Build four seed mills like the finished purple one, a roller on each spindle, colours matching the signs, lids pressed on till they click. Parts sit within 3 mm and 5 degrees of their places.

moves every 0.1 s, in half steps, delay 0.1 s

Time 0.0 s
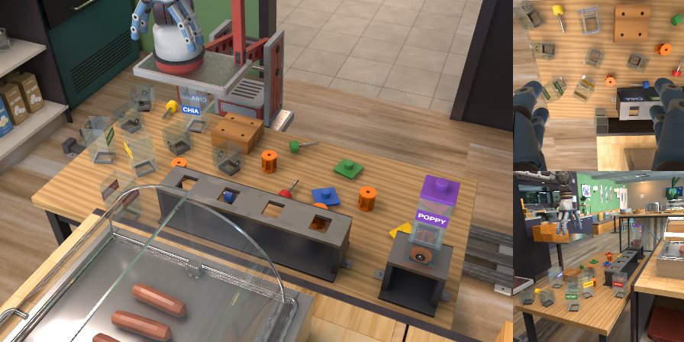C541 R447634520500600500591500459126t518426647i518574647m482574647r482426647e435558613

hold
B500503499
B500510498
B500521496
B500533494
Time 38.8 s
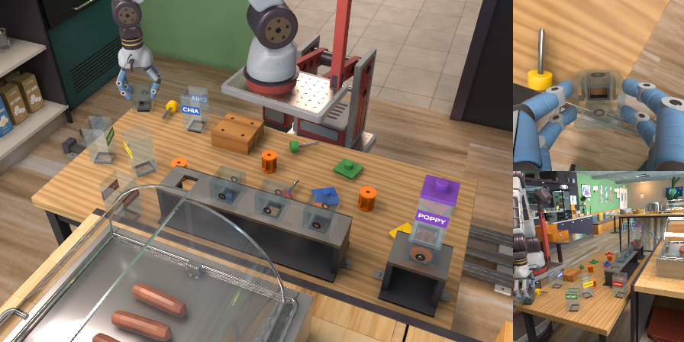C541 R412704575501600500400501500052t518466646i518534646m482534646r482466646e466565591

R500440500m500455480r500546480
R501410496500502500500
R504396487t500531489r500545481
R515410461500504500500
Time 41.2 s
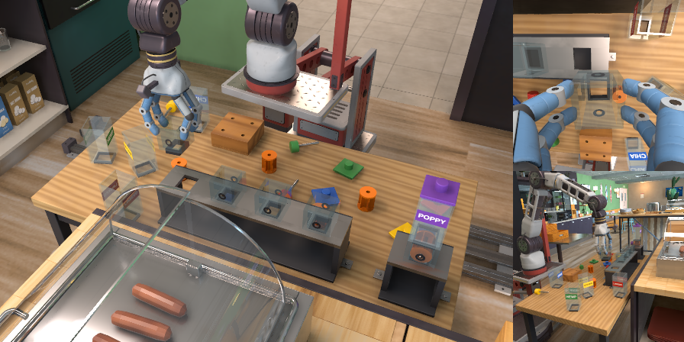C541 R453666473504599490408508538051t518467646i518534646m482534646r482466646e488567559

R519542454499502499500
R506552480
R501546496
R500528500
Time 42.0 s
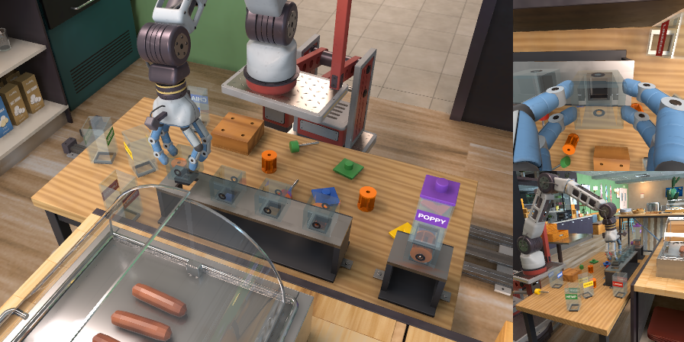C541 R458676462505599489409509540051t518467646i518534646m482534646r482466646e486573549

hold
R500510503500502500500
R500520503499502501500
R499522501
R499514501
R497508506
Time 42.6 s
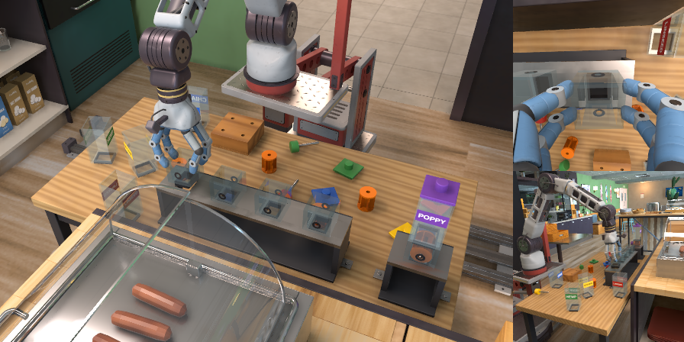C541 R457679463504599488409509541051t518467646i518534646m482534646r482466646e486573549

R497504508
R497500508503500500500
R498500507506500503500
R500502500511500503500
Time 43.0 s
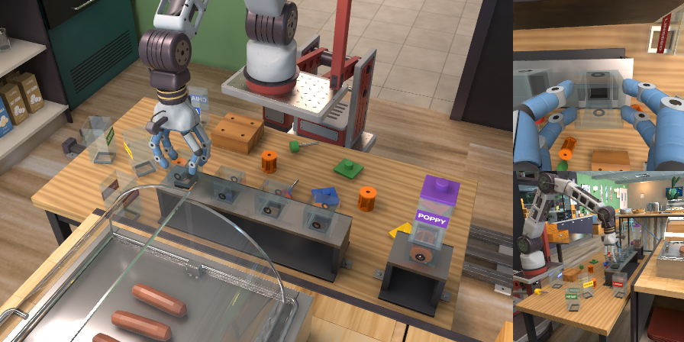C541 R457680464504599488409509541051t518466646i518533646m482534646r482466646e486573549

R501504496515500504500
R503508494517500506500
R501510496514500506500
R501514496
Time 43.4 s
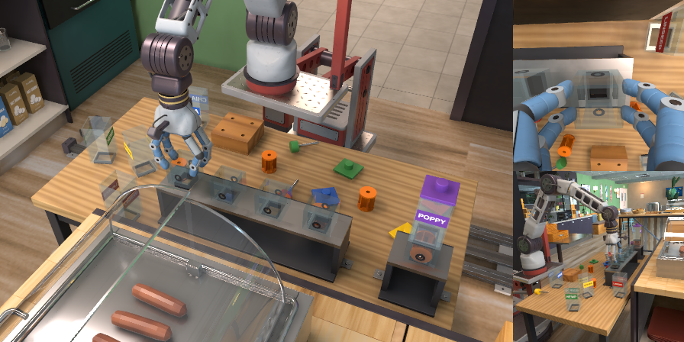C541 R457681463502600496409503541051t518466646i518533646m482533646r482466646e486575545

R503516494
hold
hold
hold
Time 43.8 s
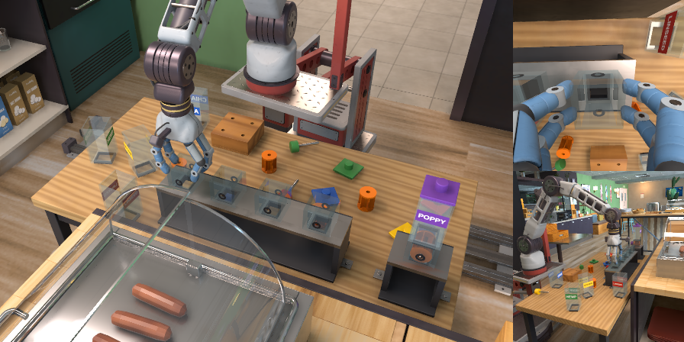C541 R458683462500600499409501541051t518466646i518533646m482533646r482466646e486577542

hold
Rt500517496i500475493m500475493r500525494
Rt500499500i500499500m500499500r500501500
Ri500501500m500501500r500499500
hold
Rt500500499
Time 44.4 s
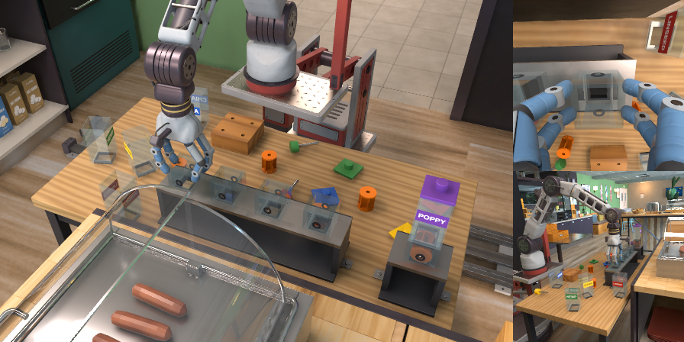C541 R458683462500600500409500541056t518464646i518536646m482536646r482464646e486577542

Rt500499500i500501500m500501500r500500499
Rt500496500i500504500m500504500r500496500
Rt500494500i500506500m500506500r500494500
Rt500496500
Ri500502500m500502500r500498500
R500492500
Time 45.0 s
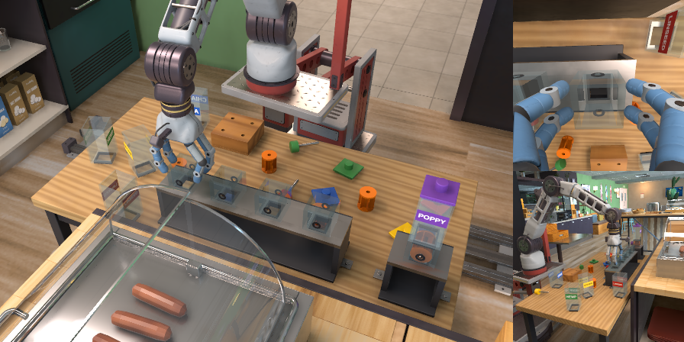C541 R458683462500600500409500541066t518459646i518541646m482541646r482459646e486577542

R500478500
R500468500
R500470500
R500478500
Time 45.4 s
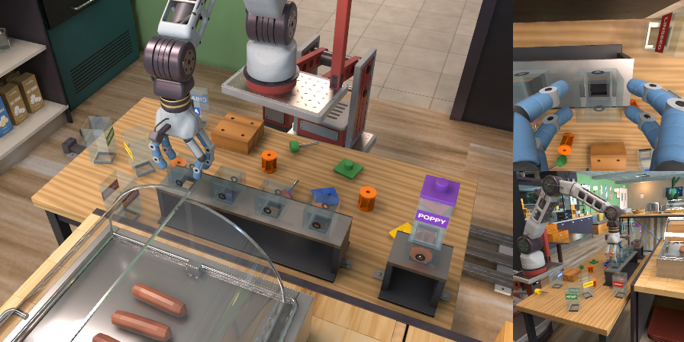C541 R458679462500600499409500541067t518458646i518541646m482541646r482459646e487576543

hold
hold
hold
hold
R500498500
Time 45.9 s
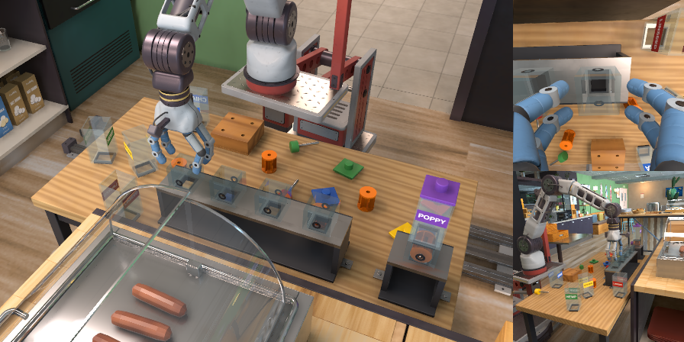C541 R458677462500600500409500541067t518458646i518541646m482541646r482459646e487576544

Re501504501
Re501510504
Re501514504
Re503516506
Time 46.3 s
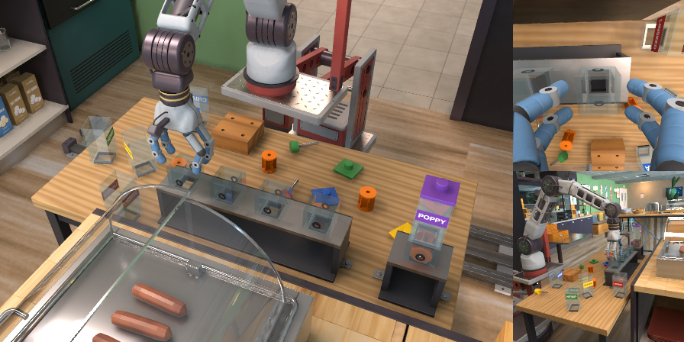C541 R458677462500600499409500541067t518458646i518541646m482541646r482459646e487576545

R500498500e501520507
Re503524509
Re503526509
Re503530509
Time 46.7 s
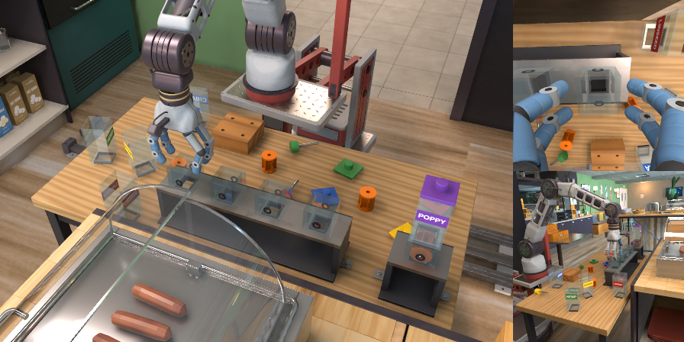C541 R458676462500600499409500541067t518458646i518541646m482541646r482459646e487580546

Re504534510
Re504536510
Re504536510
Re503538509
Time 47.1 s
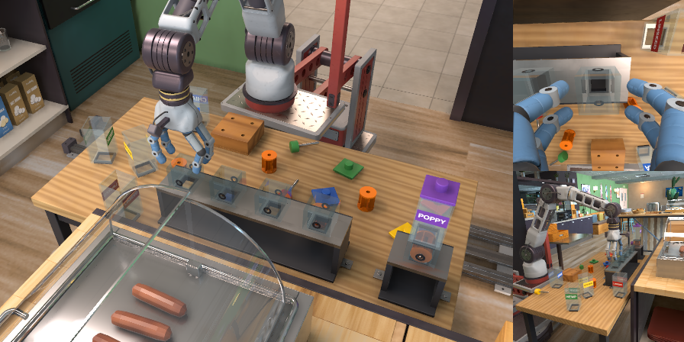C541 R458676462500600499409500541067t518458646i518541646m482541646r482459646e488587548

Re503540509
Re503540509
Re503540506
Re503540506
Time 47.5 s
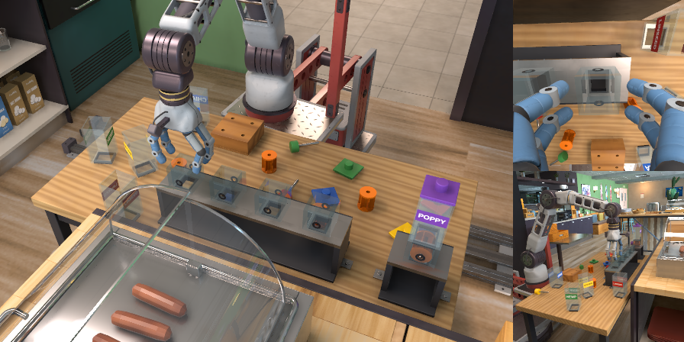C541 R458676462500600499409500541067t518458646i518541646m482541646r482459646e489595550

Re501542504
Re501542504
Re501538504
R500502500e501532501
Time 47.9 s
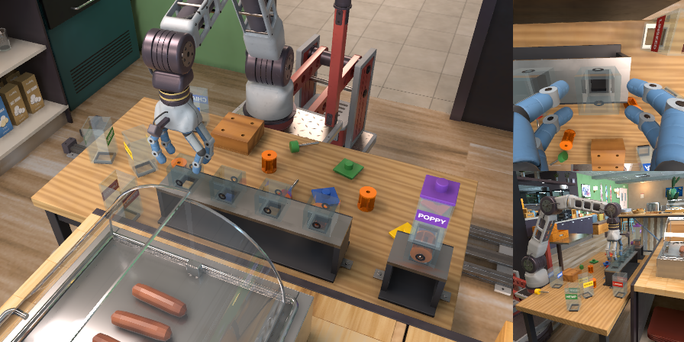C541 R458676462500600499409500541067t518458646i518541646m482541646r482459646e489603551

Re501526501
hold
Re500514500
hold
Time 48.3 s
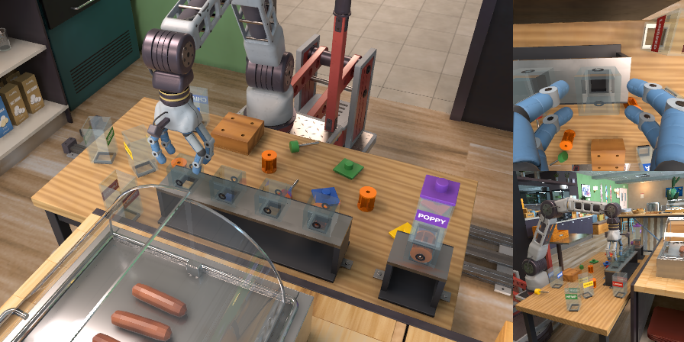C541 R458676462500600499409500541067t518458646i518541646m482541646r482459646e489608552

hold
hold
hold
hold
R504476504501500501500t500502500i500498500m500498500r500502500
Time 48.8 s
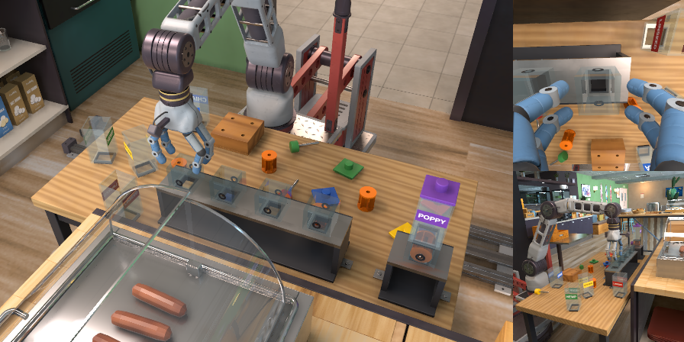C541 R458676462500600500409500541067t518458646i518541646m482541646r482459646e489609552

R514454509504496501500t500505500i500493500m500493500r500507500
R532454519508492503500t500501500i500499500m500499500r500501500
R552478528514486503500t500503500i500497500m500497500r500503500
R566502536520480503500t500505500i500493499m500493499r500507499
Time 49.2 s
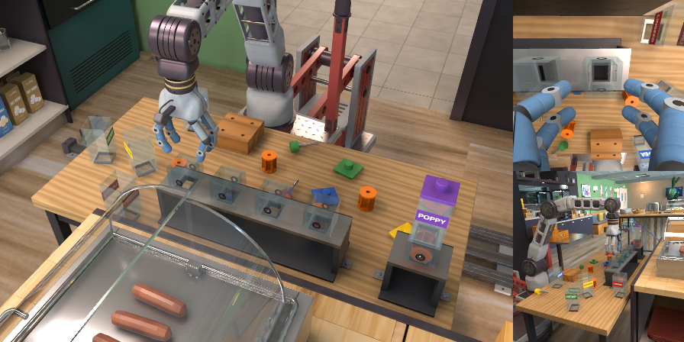C541 R462669465499600503407498538061t518461646i518538646m482538646r482462646e491608552

R572522539525476503500t500512499i500482497m500482497r500518497
R573532538528474503500t500501500i500499500m500499500r500501500
R574532539530472502500t500498501i500504501m500504501r500496501
R573534538528472500500t500496501
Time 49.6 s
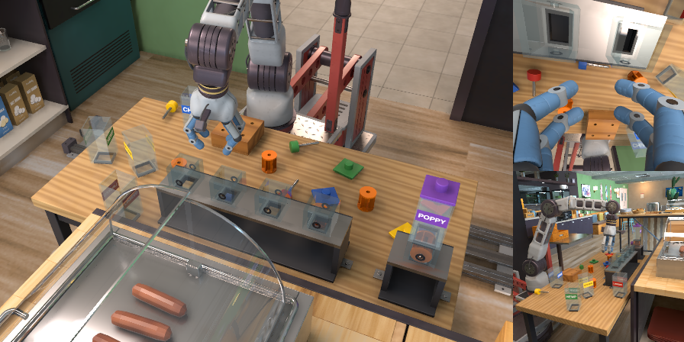C541 R476673473494598520403490521046t518468646i518529645m482529645r482471645e497607554

R573534538530474499500r500497501
R573534538530476499500
R573534538531476498500
R573532541531476495500
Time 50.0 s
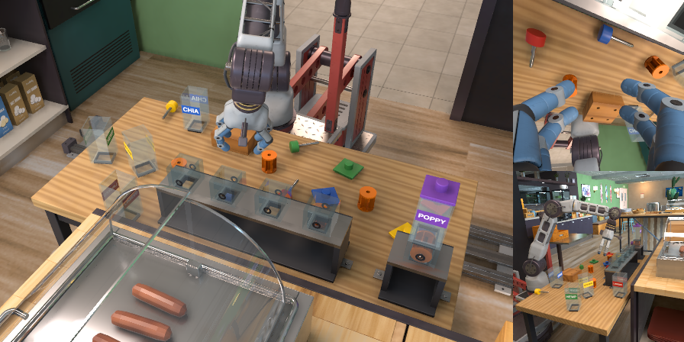C541 R491680481489592538401488500053t518465647i518534646m482534646r482465647e503608552

R570538538530476493500
R565548535530476493500
R555564530531478492500
R535582519526482492500
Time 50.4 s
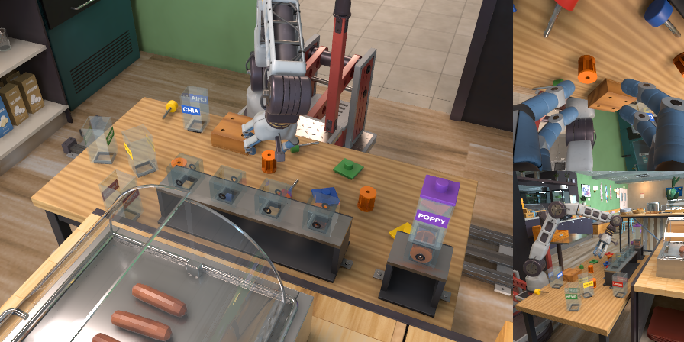C541 R504688489484583554402494481053t518465647i518534646m482534646r482465647e509610548

R517588512518488493500
R503574509510494496500
R500552508504498499500
R498524507
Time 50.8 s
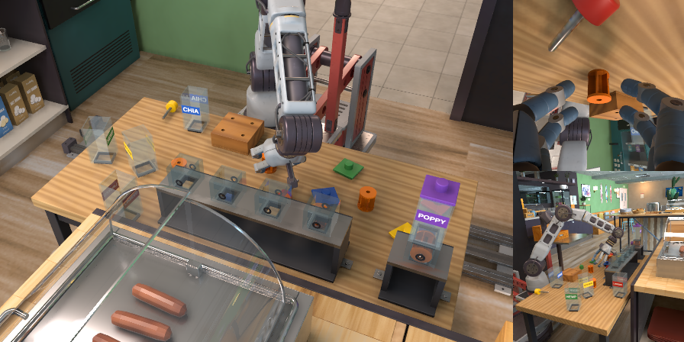C541 R508704492483576562404500473053t518465647i518534646m482534646r482465647e512615539

hold
R500500500
hold
hold
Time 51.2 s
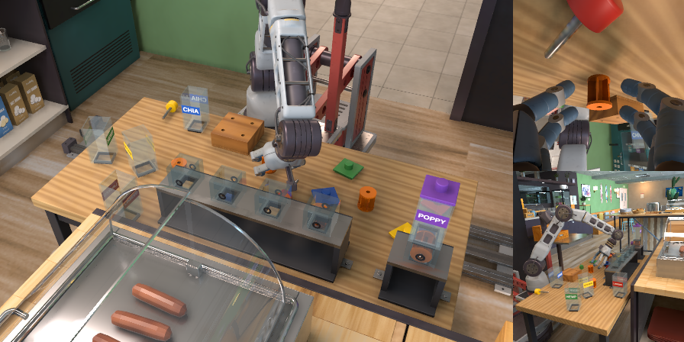C541 R508706493483576562404500473053t518465647i518534646m482534646r482465647e512615539

R500512503500494500500t500502500i500498500m500497500r500503500
R500526508500488500500t500506499i500491499m500491499r500509499
R498532513t500502500i500498500m500498500r500502500
R496528515t500506499i500492499m500492499r500508499
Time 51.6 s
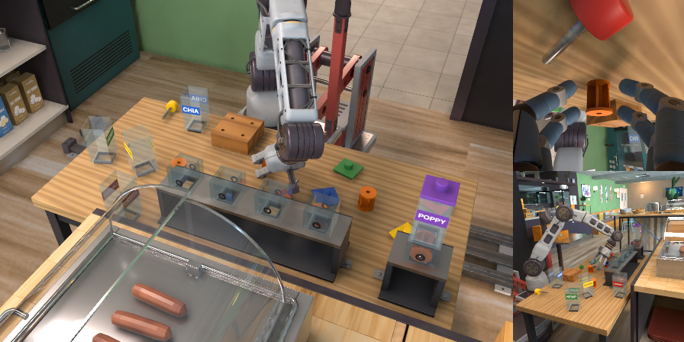C541 R508709494480576561405500468045t518469646i518530646m482529646r482470646e512616538

R494520517t500500501i500502501m500502501r500498501
R494512517i500500501m500500501r500501500
R496504513t500502501i500498501m500498501r500503501
R497502508t500507500i500493500m500493500r500508500
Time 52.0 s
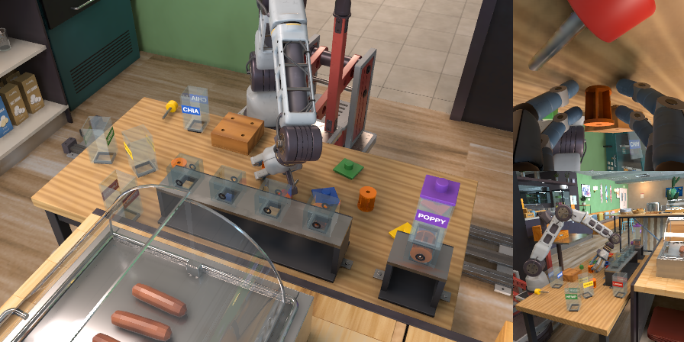C541 R506712497479576561405500468043t518470647i518529646m482529647r482471647e512615539

Rt500510500i500490500m500489500r500510500
Rt500511500i500488500m500488500r500511500
Rt500506500i500495500m500494500r500506500
Rt500506500i500494500m500495500r500505500
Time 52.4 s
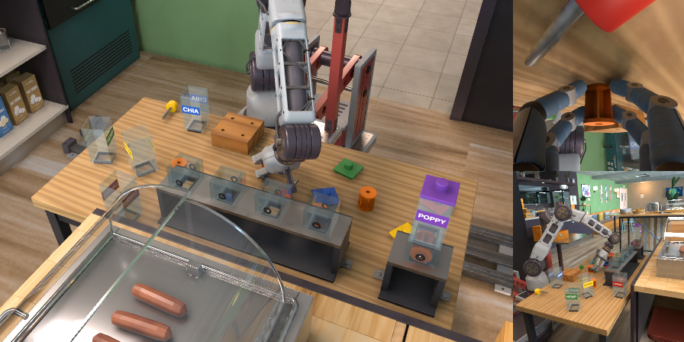C541 R506712498479576561405500468023t518481647i518520647m482518647r482482647e512614540

Rt500506497i500491497m500490496r500509496
Rt500516492i500476489m500475488r500525488
Rt500522488i500467481m500463479r500536479
Rt500514493i500479488m500467482r500533482
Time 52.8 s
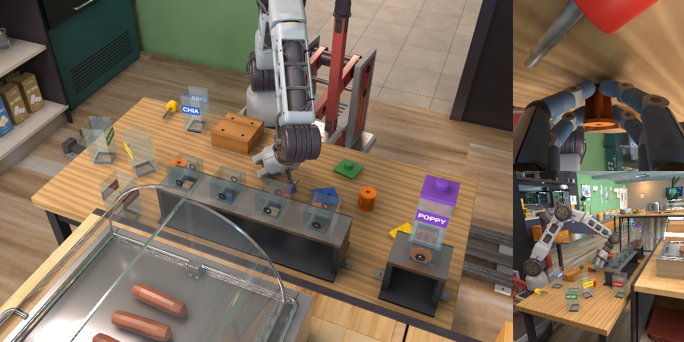C541 R506713498479576561405500468000t518492642i518505641m482518647r482482647e512615540

Rt500508496i500488494m500469484r500531484
Rt500507497i500490496m500472486r500528486
Rt500506498i500492497m500473488r500527488
Rt500505498i500493497m500475488r500525488
Rt500502499i500497498m500479491r500521491
Rt500495502i500507502m500489496r500511496
Rt500492503i500510504m500493498r500507498
R500488500
R500466497t500501500i500499500m500487495r500513495
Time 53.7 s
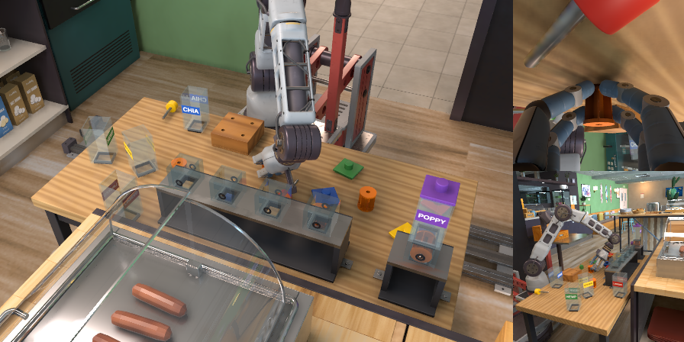C541 R506713498479576561405500468009t518487645i518511644m482518647r482482647e512615540

R503446486494500500500t500509496i500488494m500479491r500521491
R508436468487504504500t500514493i500480490m500472486r500528486
R509436455479506507500t500510495i500486493m500473487r500527487
R508440453470510509500t500503499i500496498m500478490r500522490
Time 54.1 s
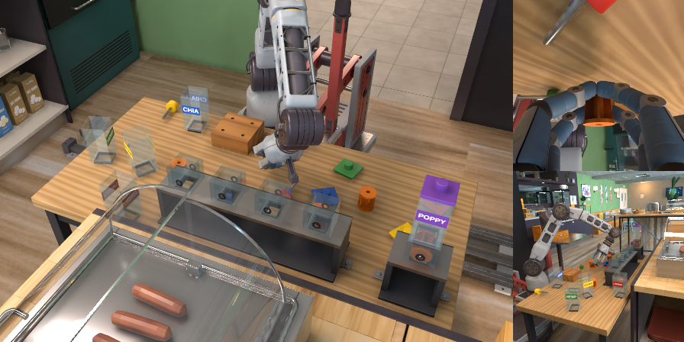C541 R507702493479579557405497470000t518493642i518504641m482518647r482482647e512612543

R508444459465512509500t500496502i500506503m500488496r500512496
R508450465462514509500t500492503i500511505m500493498r500507498
R508454465462512509500i500510504
R506454466462514509500t500500499i500500499m500487495r500513495
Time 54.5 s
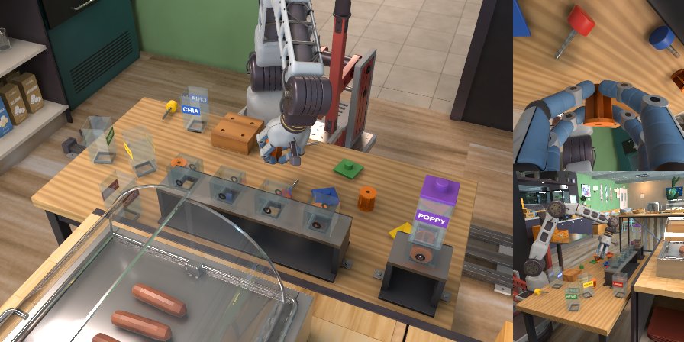C541 R509691485478590538403484480008t518487645i518511644m482518647r482482647e512608550

R508454465462514507500t500509496i500488494m500479491r500521491
R506454466460514505500t500516493i500478489m500470485r500530485
R506456466462514504500t500515493i500480489m500467482r500533482
R505458465462514504500t500507496i500489494m500471485r500529485
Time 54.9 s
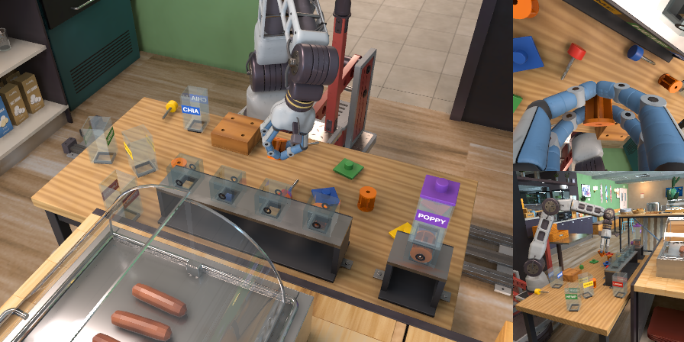C541 R510682477476596515403476495000t518493642i518504641m482518647r482482647e512604559

R503460460462514504500t501500500i500499500m500480491r500520491
R502460459460516502500t500493503i500509504m500490497r500510497
R499464459460516499500t500491503i500512504m500493497r500507497
R498464458460514499500t500493502i500510503
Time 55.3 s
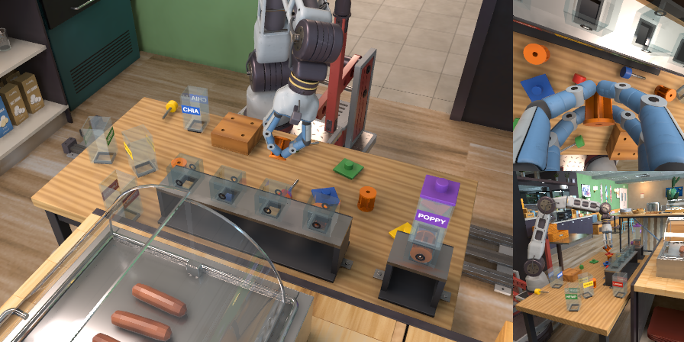C541 R511674468475596492404476512003t519489644i518508643m482518647r482482647e512602566

R496470456462514498500t500503499i500497499m500485494r500515494
R494472453460514497500t500513494i500483492m500475488r500526488
R491476453460514497500t500522489i500470483m500462478r500538478
R491476450460512497500t500519490i500474484m500459475r500541475
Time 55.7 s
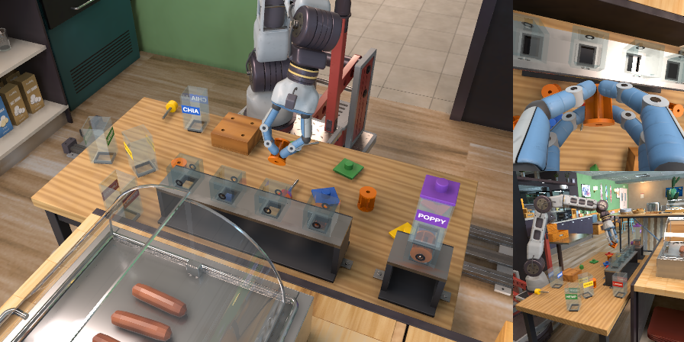C541 R509668458474592469405483528000t518493642i518505641m482518647r482482647e511600571

R489478446460512494500t500512494i500483491m500463480r500537480
R485478439462512492500t500505498i500493497m500472487r500528487
R482484439469510494500t500498501i500502501m500481493r500519493
R485496447477506497500t500491503i500511504m500492497r500508497
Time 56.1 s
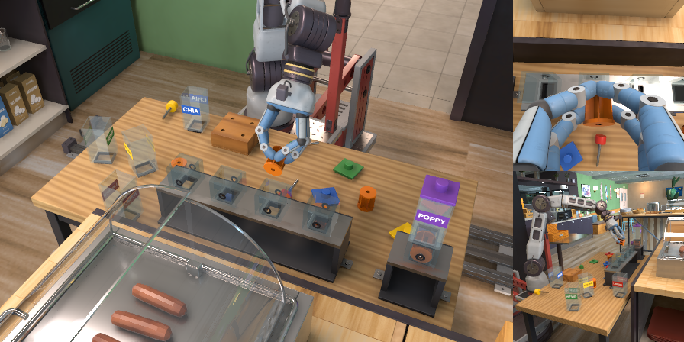C541 R507663446474582448408496539000t518493642i518504641m482518647r482482647e511599572

R491514465486504497500t500490503i500512505m500493498r500507498
R496530484493502498500t500496501i500506502m500489496r500511496
R499532496t500508497i500490495m500479491r500521491
R500518500t500518492i500475487m500467483r500533483
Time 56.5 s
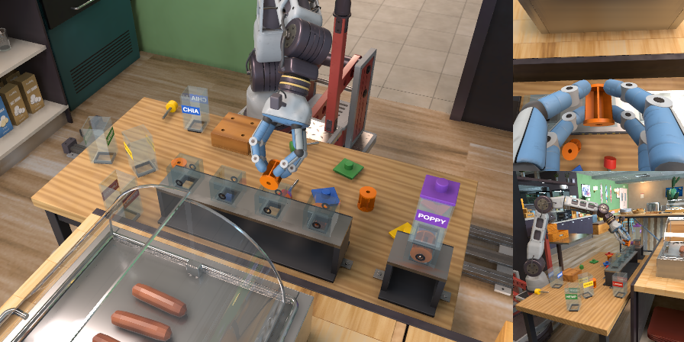C541 R505666440474578442409500541013t518485645i518513645m482518647r482482647e511600569

Rt500522488i500470482m500459475r500541475
Rt500514492i500481488m500461477r500539477
Rt500507496i500490495m500469484r500531484
R500502500t500500499i500499500m500478490r500522490
R500510500496500501500t500494502i500509504m500488495r500512495
R501518501493502504500t500491503i500514505m500493498r500507498
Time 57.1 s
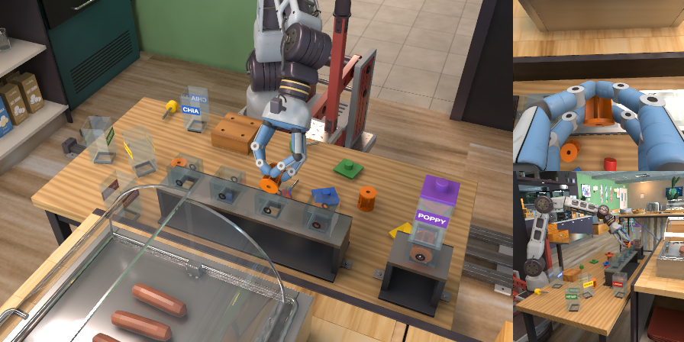C541 R505668440474577442409500541000t518492642i518503640m482518647r482482647e511601569

R503518503
R501514501t500504499i500495498m500481493r500518493
R497510497t500517492i500476488m500468483r500532483
R496506496497500500500t500526485i500464477m500456471r500544471
